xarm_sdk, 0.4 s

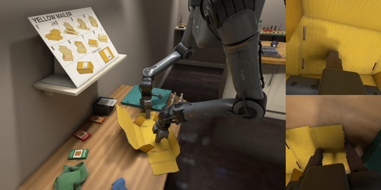R 309 -161 835, -3 7 -100, 32 -95 -8, 57. L 219 73 836, 18 -14 -97, 31 -93 19, 0. Base. Camera 195 824 1569, 12 -85 -51, -99 -14 0
right.set_servo_cartesian([308.7, -161.1, 835.0, -175.5, 0.1, 18.5])
right.set_gripper_position(511)
left.set_servo_cartesian([219.5, 73.0, 836.3, 168.9, -7.1, 19.9])
left.set_gripper_position(0)
base.move(0.0, 0.0, 0.0)

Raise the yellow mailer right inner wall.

right.set_servo_cartesian([305.2, -153.6, 844.6, -175.0, 0.1, 18.5])
right.set_gripper_position(508)
left.set_servo_cartesian([220.3, 72.2, 826.5, 168.8, -7.8, 20.0])
base.move(0.1, 0.1, 0.0)
